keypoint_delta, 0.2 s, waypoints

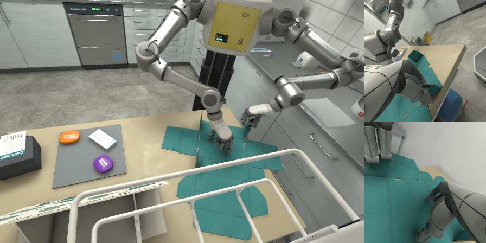R 250 669 511, 0 100 -1, 60 -1 -80, 57, tips 10 0 133, 16 98 135, 7 47 79, -11 43 70. L 398 637 614, -3 99 -17, 99 1 -14, 0, tips 19 -45 122, 21 -58 123, 7 -47 77, -11 -44 69. Base. Camera 686, 9 72 69, 99 -12 0

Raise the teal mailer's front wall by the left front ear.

R499519501501500499495502506t501503501i501501500m500500500 L499498494501502507501502507t503474486i504524484m500500497r500500497 B500500500
